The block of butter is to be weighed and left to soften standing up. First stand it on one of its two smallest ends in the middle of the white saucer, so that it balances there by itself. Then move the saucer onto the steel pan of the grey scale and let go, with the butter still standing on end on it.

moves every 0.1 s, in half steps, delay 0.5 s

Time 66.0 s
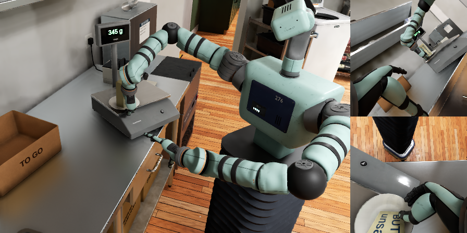C532 R460667532468562572525579443021t512522604i518556605m503556605e503594568 L501666450463582543567556451081t513511603i519401600m504374588e587619378

R496496520
R497496518
R497496511
R500496506
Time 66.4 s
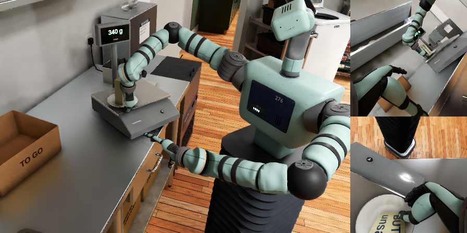C532 R459667538468562572525579443021t512522604i518556605m503556605e505594571 L501666450463582543567556451081t513511603i519401600m504374588e587618378

R503492501m501500500
R505488496
R507484489
R508480487
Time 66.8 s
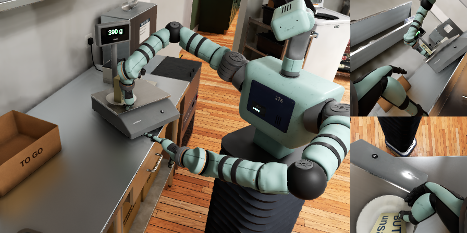C532 R457667542468562572525579443022t512522604i517556605m503556605e507595574 L501666450463582543567556451081t513511603i519401600m504374588e587618378

R507482489
R506486492
hold
hold
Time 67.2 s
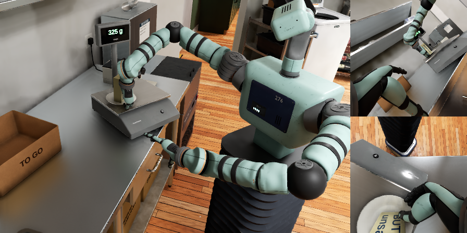C532 R457666542468562572524579443022t512522604i517556605m504556605e507594574 L501666450463582543567556451081t513511603i519401600m504374588e587618378

hold
R505494496t501494500i500507500m500507500
R509492489t501488500i500512500m500512500
R516490478t500483500i500516500m500517500
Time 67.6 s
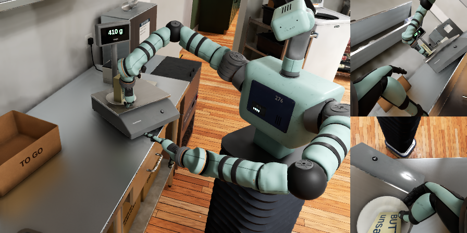C532 R458663540468562572524579443022t512522604i517556605m504556605e507594573 L501666450463582543567556451081t513511603i519401600m504374588e587618378

R522486470t500482500i500517500m500518500
R528480457t500481500i500518500m500518500
R534478449t500483499i500516499m500516500e487488473
R535478446e485486467
